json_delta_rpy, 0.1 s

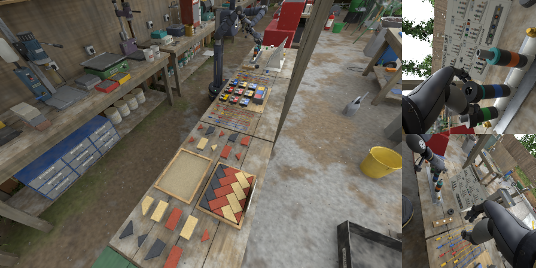R 372 -481 423, 0 1 -100, 71 71 0, 27, tips 15 26 124, 23 68 126, 7 68 125, -10 40 66, -21 39 59. L 437 -9 189, 25 52 -82, -94 33 -7, 66, tips 15 -7 125, 23 -88 125, 6 -88 125, -10 -40 66, -21 -39 59. Base. Camera 864 -2421 959, -34 60 -72, 89 45 -5

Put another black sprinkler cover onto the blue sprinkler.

{"right": {"grip": 0.29}, "left": {"grip": 0.73}}
